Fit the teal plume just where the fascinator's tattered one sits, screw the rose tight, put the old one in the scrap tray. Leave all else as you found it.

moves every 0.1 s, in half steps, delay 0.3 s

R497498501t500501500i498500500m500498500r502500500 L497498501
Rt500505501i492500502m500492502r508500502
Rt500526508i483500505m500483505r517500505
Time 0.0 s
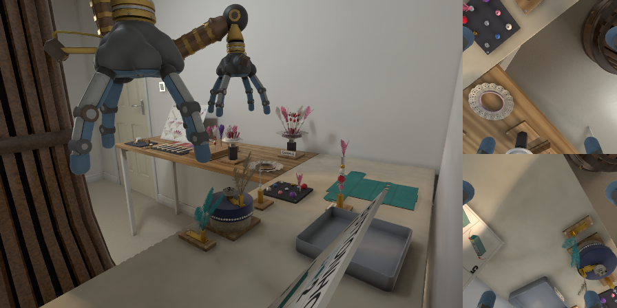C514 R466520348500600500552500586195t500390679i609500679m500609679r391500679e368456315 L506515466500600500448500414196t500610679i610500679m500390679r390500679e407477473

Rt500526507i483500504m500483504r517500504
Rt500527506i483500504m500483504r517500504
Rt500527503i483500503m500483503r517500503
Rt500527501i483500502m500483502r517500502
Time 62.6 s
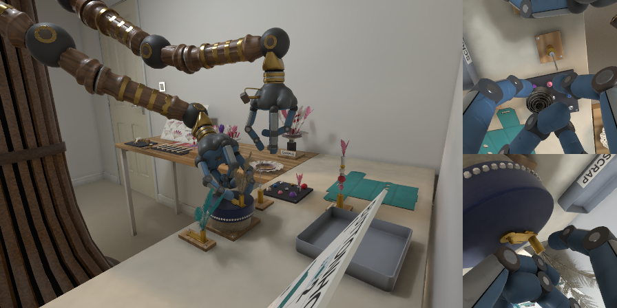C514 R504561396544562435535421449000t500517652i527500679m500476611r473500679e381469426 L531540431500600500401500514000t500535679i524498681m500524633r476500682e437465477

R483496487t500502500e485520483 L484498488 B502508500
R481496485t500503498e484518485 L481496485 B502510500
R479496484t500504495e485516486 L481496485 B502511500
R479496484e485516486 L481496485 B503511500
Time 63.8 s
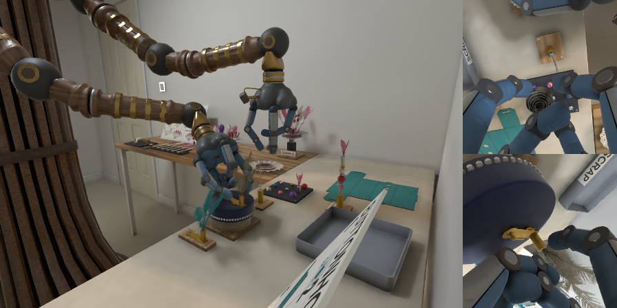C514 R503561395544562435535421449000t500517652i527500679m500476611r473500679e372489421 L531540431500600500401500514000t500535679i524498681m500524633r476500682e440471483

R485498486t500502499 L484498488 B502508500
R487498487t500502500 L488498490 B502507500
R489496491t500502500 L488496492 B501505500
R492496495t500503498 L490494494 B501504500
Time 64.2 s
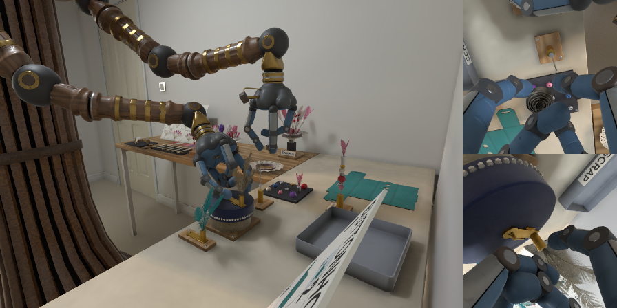C514 R502561396544562435535421449000t500517653i527500679m500476611r473500679e371493422 L531540431500600500401500514000t500535679i524498681m500524633r476500682e441472485

Rt500504495
hold
Rt500504495 L496498500
Rt500503496
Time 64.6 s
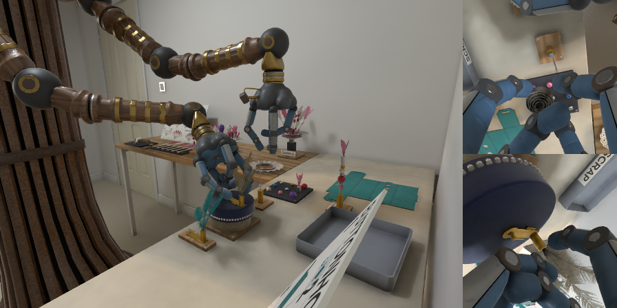C514 R503561396544562435534421449000t500515656i527500679m500476612r473500679e370495423 L531540431500600500401500514000t500535679i524498681m500524633r476500682e441473486

R496498500
hold
hold
Rt500502498
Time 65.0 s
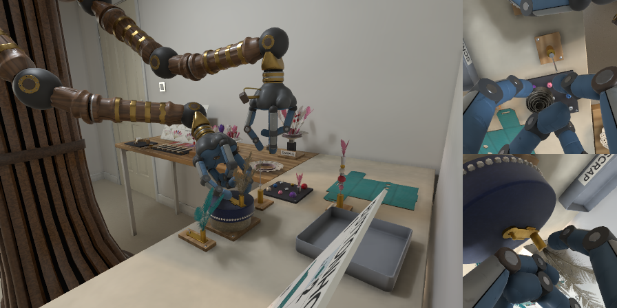C514 R502561395544562435534421449000t500517653i527500679m500476611r473500679e371495423 L531540431500600500401500514000t500535679i524498681m500524633r476500682e442473486

Rt500502499
hold
Rt500502499
Rt500502499
R501500498t500502500
R505504496t500503498
R506506494t500504495
R504506493
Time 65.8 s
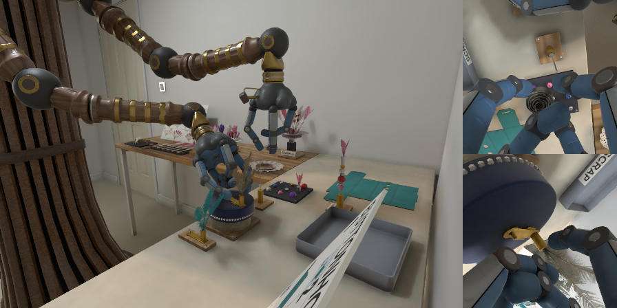C514 R502561395544562435534421449000t500516655i527500679m500476612r473500679e370495423 L531540431500600500401500514000t500535679i524498681m500524633r476500682e442473486

R502508494t500504495
R500508493t500503496
hold
R497498498
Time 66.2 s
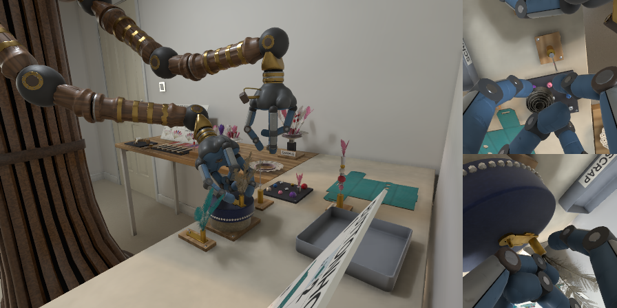C514 R504563394544562434534421449000t500517653i527500679m500476612r473500679e373493423 L531540431500600500401500514000t500535679i524498681m500524633r476500682e442473486

Rt500502498
hold
Rt500502499i493500500r507500500
Rt500502499
Rt500502500i493500500r507500500
Rt500502500i493500500r507500500
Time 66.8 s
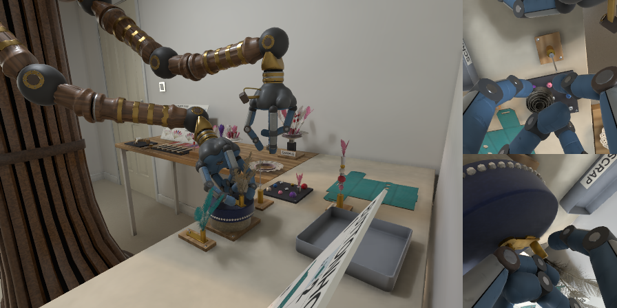C514 R505564394544562435534421449000t500517652i527500679m500476611r473500679e374492423 L531540431500600500401500514000t500535679i524498681m500524633r476500682e442473486

Rt500502500i493500500r507500500
Rt500503498i493500499r507500499
Rt500504495i495500500
Ri496500500r504500500
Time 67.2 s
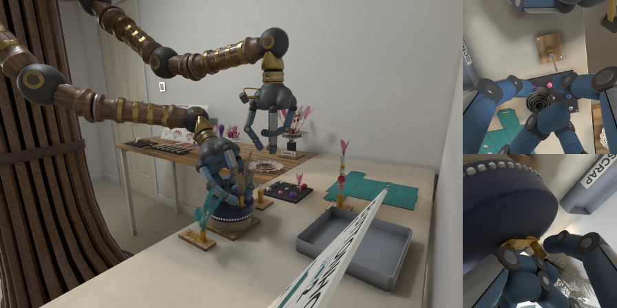C514 R505564394544562435534421449000t500516655i519500679m500476612r482500680e374492423 L531540431500600500401500514000t500535679i524498681m500524633r476500682e442473486

Rt500504495i494500499r506500499
Rt500503496i491500498r508500498
Ri490500496r510500496
Ri488500494r511500494
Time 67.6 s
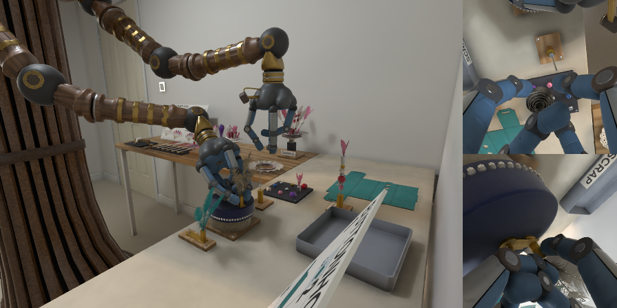C514 R505564394544562435534421449000t500517653i515500680m500476612r485500680e374492423 L531540431500600500401500514000t500535679i524498681m500524633r476500682e442473486

R497500498i493499496r509500495
R497498498
R497490498
R497482498
R497476501
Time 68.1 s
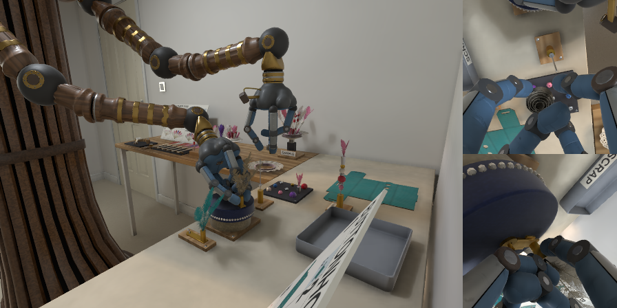C514 R505564394544562435534421449000t500517652i514501681m500476611r486501681e374492423 L531540431500600500401500514000t500535679i524498681m500524633r476500682e442473486

R496472500500498500500
R477464499500496500500
R455458500500492500500
R433462500500488500500
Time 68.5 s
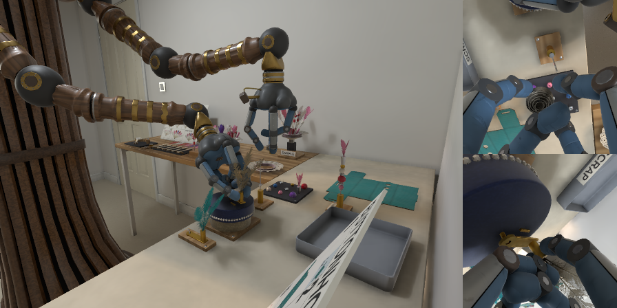C514 R505560394544562435535421449000t500517652i514499681m500475611r486500681e373493423 L531540431500600500401500514000t500535679i524498681m500524633r476500682e442473486

R418468498498484499500
R411478486498480499500
R409488471498476499500
R414502452498470499500
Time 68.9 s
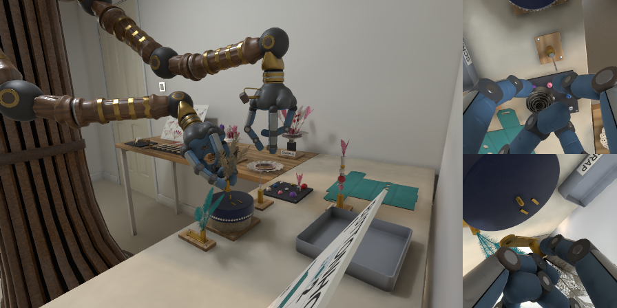C514 R494552394549563439539422451000t500516652i514499681m500476612r486500681e359502420 L531540431500600500401500514000t500535679i524498681m500524633r476500682e442473486

R422518436498468499500
R437528424498468499500
R453536421499470497500
R472542418499474497500
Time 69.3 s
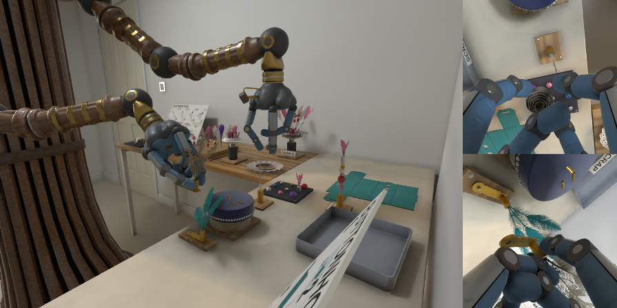C514 R475551387560562451548422460000t500517652i514499681m500476612r486500681e331514421 L531540431500600500401500514000t500535679i524498681m500524633r476500682e442473486

R488548419498478499500
R502550426500482500500
R511548431500484500500
R511544441500486500500
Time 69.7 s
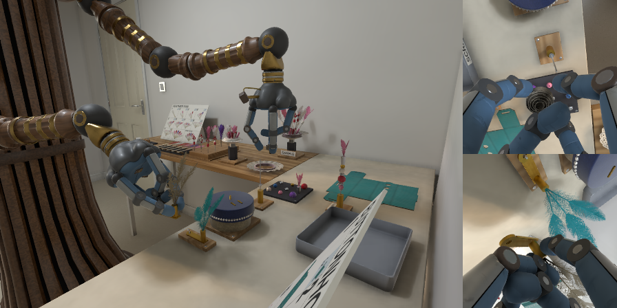C514 R467560369570562465555421472000t500517652i514499681m500476611r486500681e317517423 L531540431500600500401500514000t500535679i524498681m500524633r476500682e442473486

R511538457500490500500
R507538474500494500500
R500542488
R498532499
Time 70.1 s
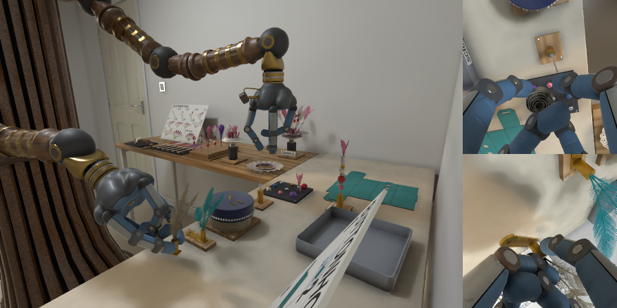C514 R470571355574562473558421479000t500516652i514499681m500476612r486500681e322516416 L531540431500600500401500514000t500535679i524498681m500524633r476500682e442473486

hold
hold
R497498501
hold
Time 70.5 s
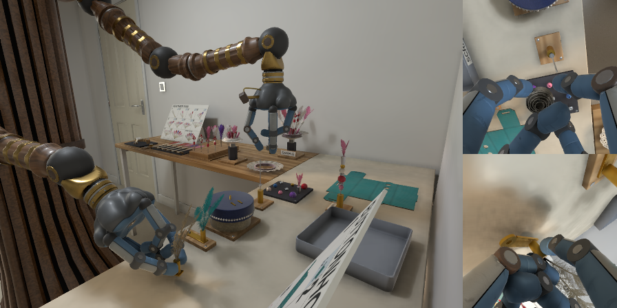C514 R471579352575561474558421480000t500517652i514499681m500476612r486500681e325515413 L531540431500600500401500514000t500535679i524498681m500524633r476500682e442473486

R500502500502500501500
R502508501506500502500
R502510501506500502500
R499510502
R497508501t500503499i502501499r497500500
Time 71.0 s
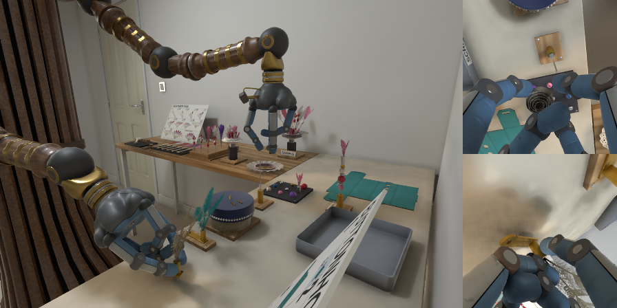C514 R471579352574562474558422479000t500517652i514499681m500476611r486500681e325514413 L531540431500600500401500514000t500535679i524498681m500524633r476500682e442473486

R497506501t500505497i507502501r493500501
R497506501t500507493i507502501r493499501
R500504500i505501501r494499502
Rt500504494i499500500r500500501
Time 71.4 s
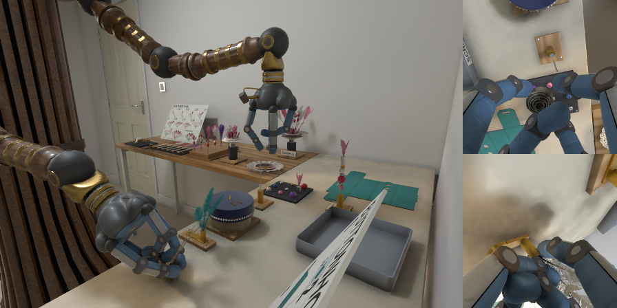C514 R471581352574563476559422477000t500517651i511500679m500476611r491500678e326514412 L531540431500600500401500514000t500535679i524498681m500524633r476500682e442473486

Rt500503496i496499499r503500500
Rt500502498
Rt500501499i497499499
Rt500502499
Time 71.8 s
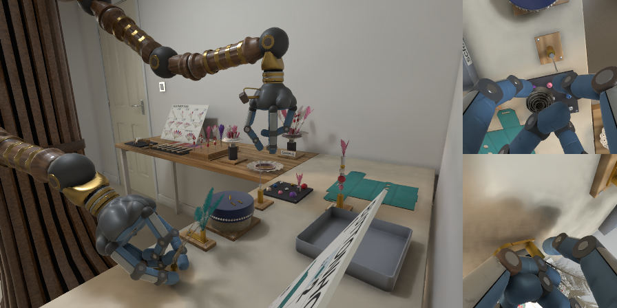C514 R471583352574563476559423477000t500519650i517501680m500477611r484500680e327514412 L531540431500600500401500514000t500535679i524498681m500524633r476500682e442473486

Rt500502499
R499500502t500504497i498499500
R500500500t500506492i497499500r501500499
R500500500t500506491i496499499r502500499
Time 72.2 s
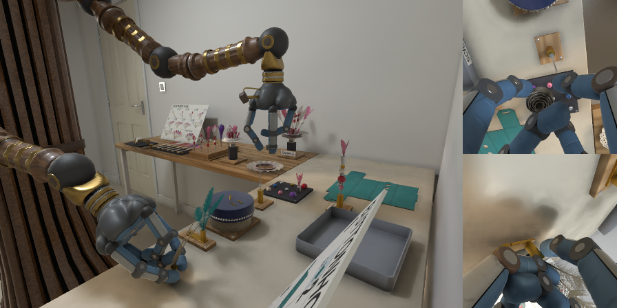C514 R471583352574563476559423477000t500517651i513500679m500476611r487500679e326514412 L531540431500600500401500514000t500535679i524498681m500524633r476500682e442473486

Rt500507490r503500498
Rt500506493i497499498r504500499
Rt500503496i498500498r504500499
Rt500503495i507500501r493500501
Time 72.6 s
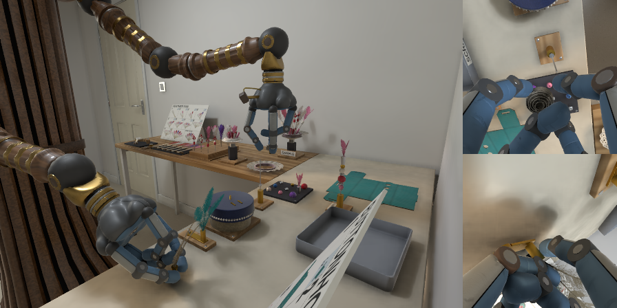C514 R472583352574563476559423477000t500518650i512500680m500476611r487500679e327514412 L531540431500600500401500514000t500535679i524498681m500524633r476500682e442473486

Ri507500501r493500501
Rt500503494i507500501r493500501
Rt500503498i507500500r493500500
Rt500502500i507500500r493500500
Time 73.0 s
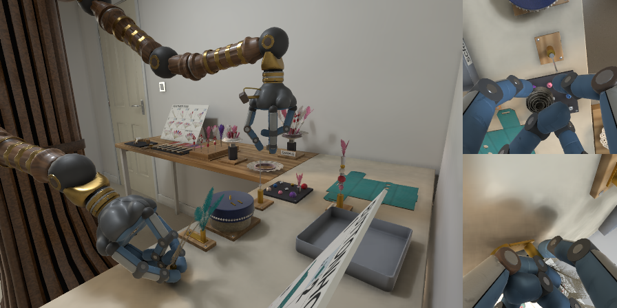C514 R472583352574563476559423477000t500518648i512499678m500476611r488500679e327514412 L531540431500600500401500514000t500535679i524498681m500524633r476500682e442473486

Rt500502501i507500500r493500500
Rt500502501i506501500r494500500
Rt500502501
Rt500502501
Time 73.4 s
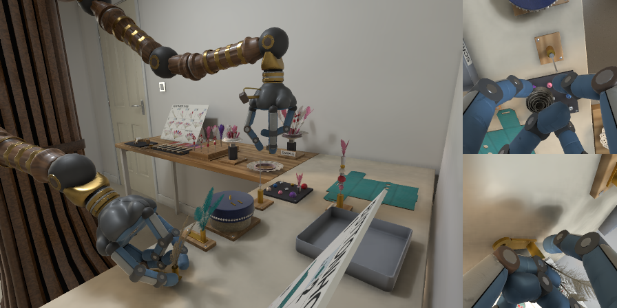C514 R472583352574563476559423477000t500518649i521499679m500476611r479500679e327514412 L531540431500600500401500514000t500535679i524498681m500524633r476500682e442473486

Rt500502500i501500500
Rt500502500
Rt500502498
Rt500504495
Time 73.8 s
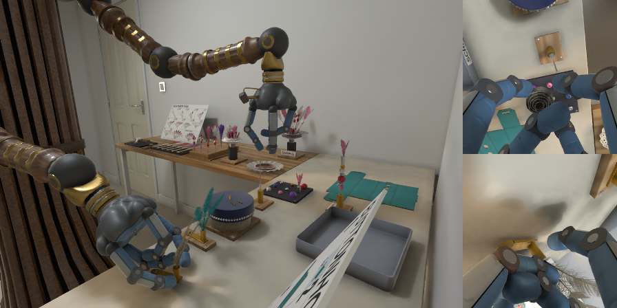C514 R472583352574563476559423477000t500517654i526500679m500476611r473500679e327514412 L531540431500600500401500514000t500535679i524498681m500524633r476500682e442473486

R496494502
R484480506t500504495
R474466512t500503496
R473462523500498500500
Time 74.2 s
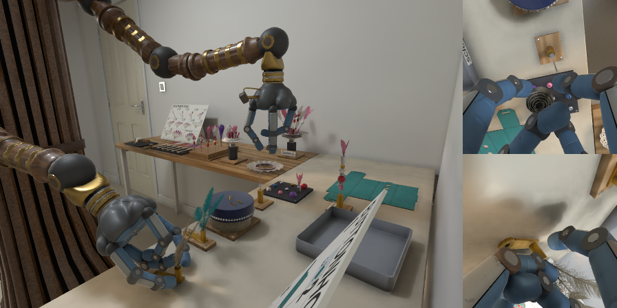C514 R472583352574563476559423477000t500516655i527500679m500476611r473500679e327514412 L531540431500600500401500514000t500535679i524498681m500524633r476500682e442473486

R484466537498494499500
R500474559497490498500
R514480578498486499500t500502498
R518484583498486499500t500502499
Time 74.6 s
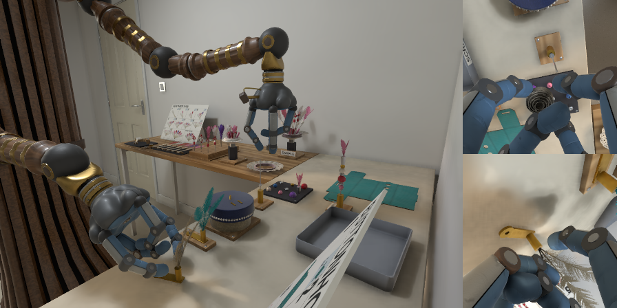C514 R467577355574563477559423477000t500517652i527500679m500476611r473500679e321515416 L531540431500600500401500514000t500535679i524498681m500524633r476500682e442473486

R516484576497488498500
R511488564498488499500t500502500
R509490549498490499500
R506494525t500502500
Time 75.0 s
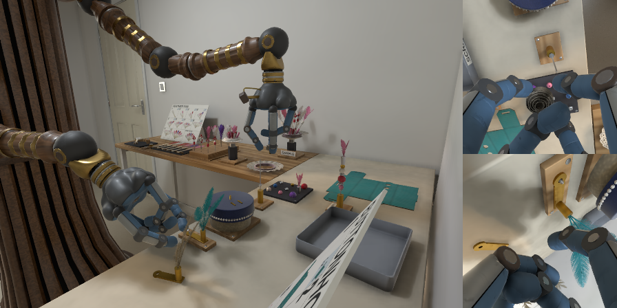C514 R469572371576562482560422484000t500517652i527500679m500476611r473500679e318516420 L531540431500600500401500514000t500535679i524498681m500524633r476500682e442473486

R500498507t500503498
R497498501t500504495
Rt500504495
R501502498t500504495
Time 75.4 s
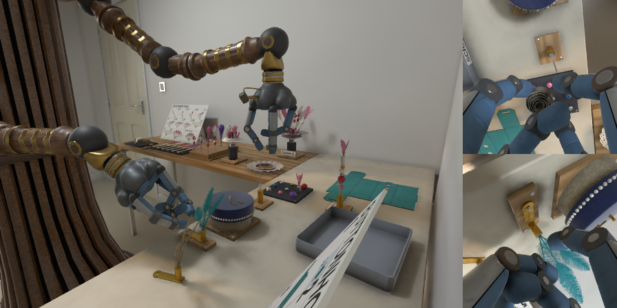C514 R472570381577562486561421490000t500516655i527500679m500476612r473500679e317517422 L531540431500600500401500514000t500535679i524498681m500524633r476500682e442473486

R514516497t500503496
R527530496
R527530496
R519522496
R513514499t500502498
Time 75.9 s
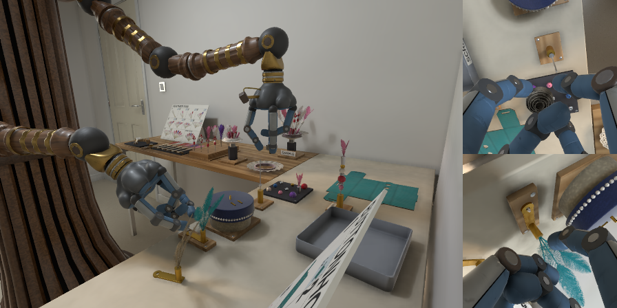C514 R473572381577562486561421489000t500517653i527500679m500476611r473500679e319516421 L531540431500600500401500514000t500535679i524498681m500524633r476500682e442473486

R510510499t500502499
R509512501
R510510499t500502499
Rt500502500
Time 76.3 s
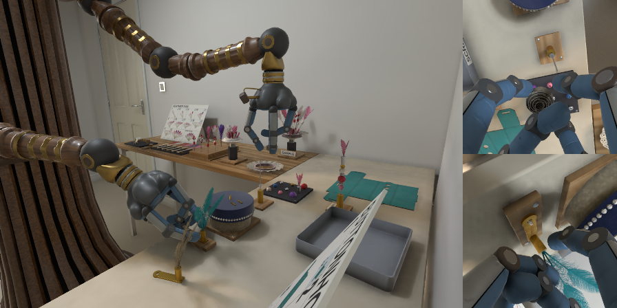C514 R479578380578562486561421489000t500517652i527500679m500476611r473500679e324515417 L531540431500600500401500514000t500535679i524498681m500524633r476500682e442473486

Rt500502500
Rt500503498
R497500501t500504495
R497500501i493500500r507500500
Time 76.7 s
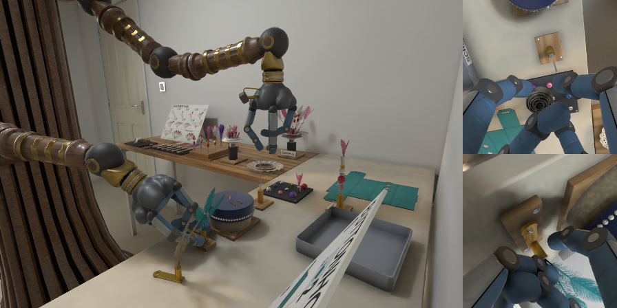C514 R481580380578562486561421489000t500516654i527500679m500476611r473500679e327514416 L531540431500600500401500514000t500535679i524498681m500524633r476500682e442473486

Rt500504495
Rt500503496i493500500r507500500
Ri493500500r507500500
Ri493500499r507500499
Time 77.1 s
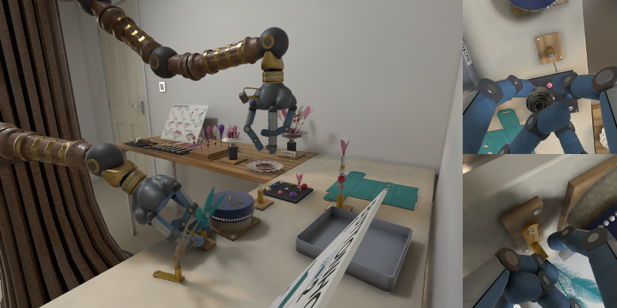C514 R481581380578562486561421489000t500516654i526500679m500476611r474500679e327514416 L531540431500600500401500514000t500535679i524498681m500524633r476500682e442473486

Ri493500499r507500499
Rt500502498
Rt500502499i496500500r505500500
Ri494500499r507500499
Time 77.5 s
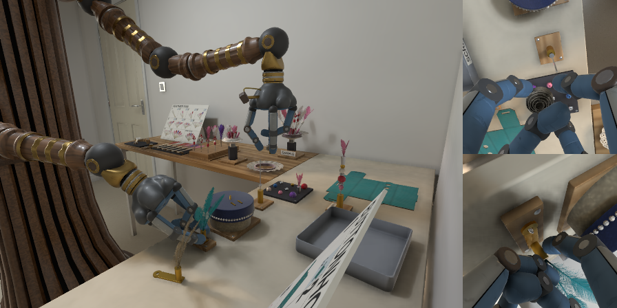C514 R481581380577562486561421489000t500517652i517500679m500476611r483500679e327514416 L531540431500600500401500514000t500535679i524498681m500524633r476500682e442473486

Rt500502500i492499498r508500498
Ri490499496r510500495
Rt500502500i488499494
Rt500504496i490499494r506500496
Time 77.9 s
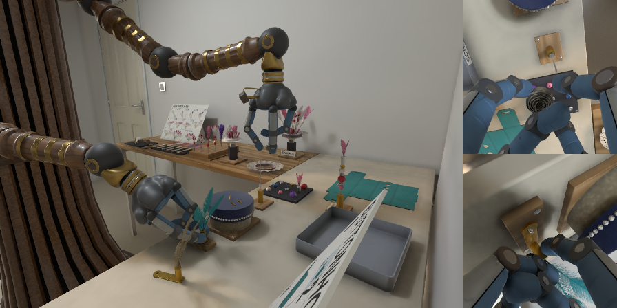C514 R480580380578562486561421489000t500517653i515500681m500476611r486500681e327514416 L531540431500600500401500514000t500535679i524498681m500524633r476500682e442473486

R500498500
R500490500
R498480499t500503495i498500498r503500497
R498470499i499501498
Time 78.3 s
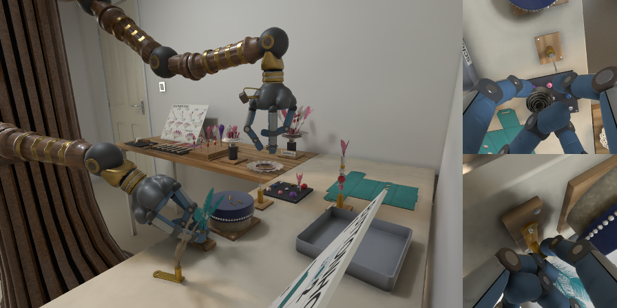C514 R480580380578562486561421489000t500516655i514500681m500476611r486500681e327514416 L531540431500600500401500514000t500535679i524498681m500524633r476500682e442473486

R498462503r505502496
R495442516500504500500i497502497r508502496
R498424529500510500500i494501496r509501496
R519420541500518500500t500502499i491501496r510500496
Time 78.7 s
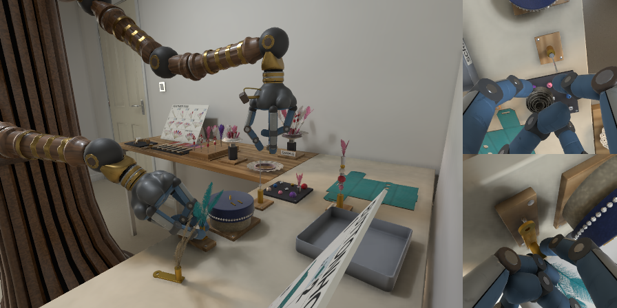C514 R481577380577562486561421489000t500517652i514500680m500476611r485500680e326515416 L531540431500600500401500514000t500535679i524498681m500524633r476500682e442473486

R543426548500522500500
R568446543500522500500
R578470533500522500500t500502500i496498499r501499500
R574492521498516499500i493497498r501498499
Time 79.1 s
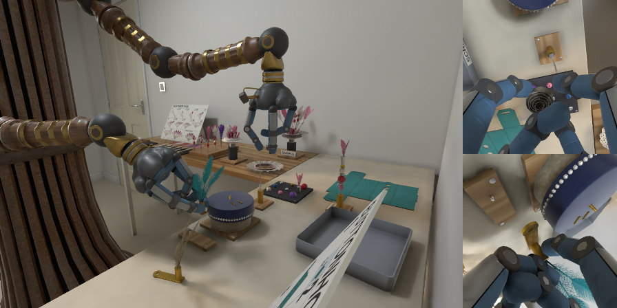C514 R482562385576562481560422485000t500517652i515501679m500476611r487501679e325515419 L531540431500600500401500514000t500535679i524498681m500524633r476500682e442473486

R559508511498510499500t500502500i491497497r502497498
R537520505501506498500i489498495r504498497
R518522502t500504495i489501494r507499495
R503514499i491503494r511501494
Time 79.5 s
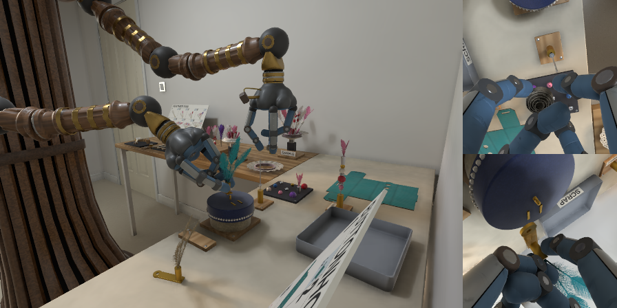C514 R498555392572562469557421476000t500516655i515499680m500476611r486500680e342510417 L531540431500600500401500514000t500535679i524498681m500524633r476500682e442473486

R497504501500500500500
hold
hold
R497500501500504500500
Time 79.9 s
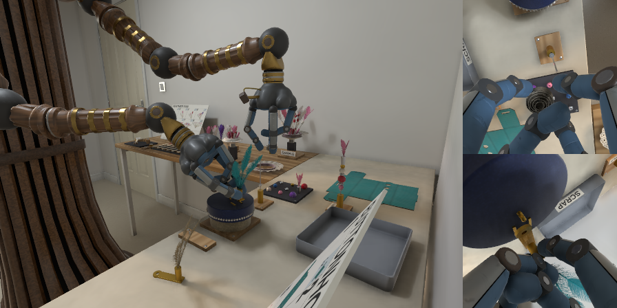C514 R504560393572561467556421474000t500516654i511499679m500476611r484498680e349507416 L531540431500600500401500514000t500535679i524498681m500524633r476500682e442473486

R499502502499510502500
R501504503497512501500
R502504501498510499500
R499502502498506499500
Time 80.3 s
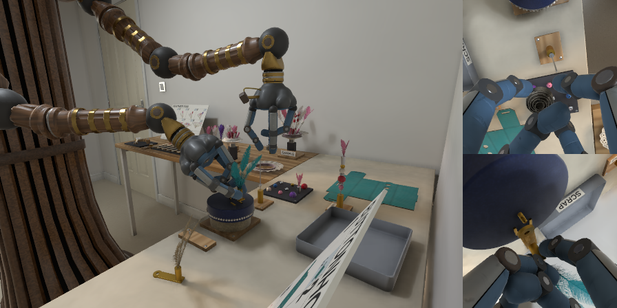C514 R504560393571561466555421474000t500517653i512500679m500476611r485499680e349507417 L531540431500600500401500514000t500535679i524498681m500524633r476500682e442473486

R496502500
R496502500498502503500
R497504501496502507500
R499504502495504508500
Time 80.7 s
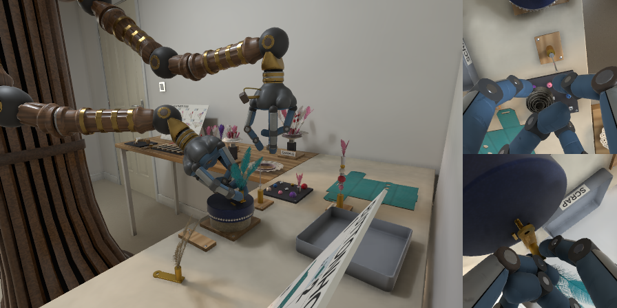C514 R505561393568561460554421471000t500517653i512500679m500476611r485499680e352506418 L531540431500600500401500514000t500535679i524498681m500524633r476500682e442473486

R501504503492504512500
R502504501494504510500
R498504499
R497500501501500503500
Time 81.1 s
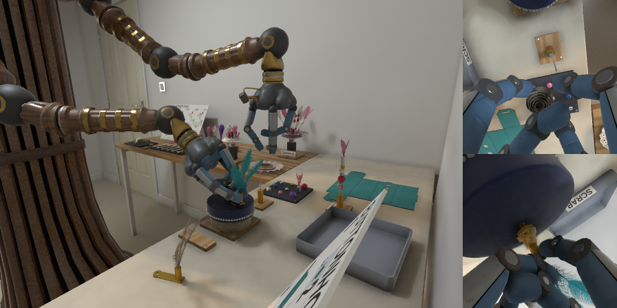C514 R504563393565563457556422472000t500516653i512500679m500476612r485499680e355505419 L531540431500600500401500514000t500535679i524498681m500524633r476500682e442473486

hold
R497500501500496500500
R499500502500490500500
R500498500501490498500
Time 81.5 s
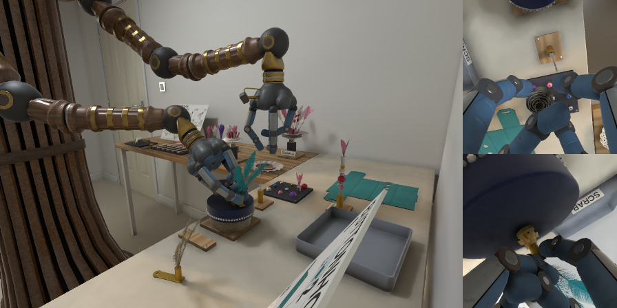C514 R505564393561565454560425473000t500517653i512500679m500476611r485500680e358503419 L531540431500600500401500514000t500535679i524498681m500524633r476500682e442473486

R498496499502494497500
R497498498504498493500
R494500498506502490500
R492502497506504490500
